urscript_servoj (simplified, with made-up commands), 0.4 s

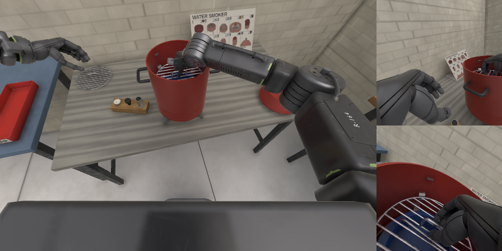R joints 77 18 -83 82 47 -56 62, 627 43 278, 6 22 -97, 97 23 11, 14, tips 12 26 104, 18 53 106, 4 53 105, -11 54 103, -23 55 92. L joints 97 81 -98 95 128 -40 -6, 543 342 382, 7 -57 -82, -96 17 -20, 28, tips 13 -19 105, 18 -60 106, 3 -59 105, -11 -60 102, -23 -62 92. Torso joints 741. Base. Head 0 59. Camera 122 2 696, 51 0 -86, 0 -100 0
right: servoj([1.3526, 0.3127, -1.4569, 1.4242, 0.8241, -0.9810, 1.0862])
right: rq_move(210)
right: set_thumb([0.012, 0.026, 0.104])
right: set_index([0.018, 0.053, 0.106])
right: set_middle([0.004, 0.053, 0.105])
right: set_ring([-0.011, 0.054, 0.103])
right: set_little([-0.023, 0.055, 0.092])
left: servoj([1.6878, 1.4143, -1.7024, 1.6597, 2.2259, -0.6982, -0.0970])
left: rq_move(167)
left: set_thumb([0.013, -0.019, 0.105])
left: set_index([0.018, -0.060, 0.106])
left: set_middle([0.003, -0.059, 0.105])
left: set_ring([-0.011, -0.060, 0.102])
left: set_little([-0.023, -0.062, 0.092])
set_torso([0.741])
set_base([0.000, 0.000, 0.0000])
set_head([0.0015, 1.0304])

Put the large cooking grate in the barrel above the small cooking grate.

right: servoj([1.4484, 0.3258, -1.4114, 1.4567, 0.9278, -1.0629, 1.0478])
right: rq_move(174)
right: set_thumb([0.012, 0.021, 0.104])
right: set_index([0.018, 0.058, 0.105])
right: set_middle([0.004, 0.058, 0.105])
right: set_ring([-0.011, 0.059, 0.103])
right: set_little([-0.023, 0.060, 0.092])
left: servoj([1.6872, 1.4150, -1.7026, 1.6604, 2.2263, -0.6974, -0.0979])
left: rq_move(168)
set_base([0.000, 0.000, -0.0001])
set_head([-0.0013, 1.0311])
